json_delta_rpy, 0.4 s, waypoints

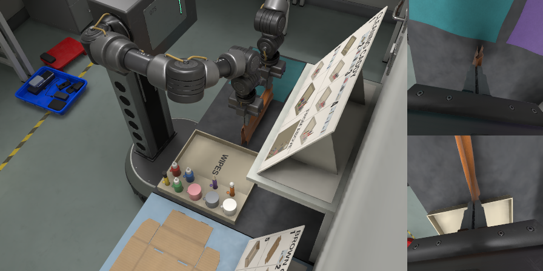R 503 -93 125, 0 0 -100, 100 8 0, 2. L 488 102 125, 0 0 -100, 100 8 0, 2. Base. Camera 947 -884 1253, -38 47 -80, 83 54 -8

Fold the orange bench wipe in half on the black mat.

{"right": {"position": {"x": -28.9, "y": -3.3, "z": -32.0}, "rotation": {"roll": 0.1, "pitch": -2.3, "yaw": 0.1}, "grip": 0.00}, "left": {"position": {"x": -28.3, "y": -1.7, "z": -31.7}, "rotation": {"roll": 0.2, "pitch": -2.4, "yaw": 0.0}, "grip": 0.00}, "base": {"forward": 0.1, "left": 0.0, "turn_left": 0.0}}
